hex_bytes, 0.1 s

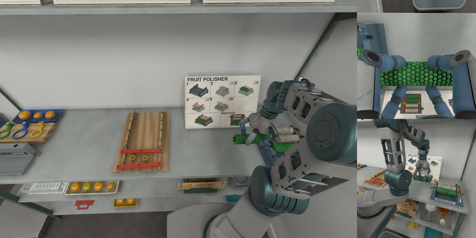R 337 570 420, 0 100 5, -73 -4 68, 59, tips 0 -39 156, 39 0 156, 0 39 156, -39 0 156. Base. Camera 719, 0 73 68, 100 0 0

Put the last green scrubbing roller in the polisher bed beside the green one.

7486C07F67937977F5B9E800800800800800800800800800800800800800800800
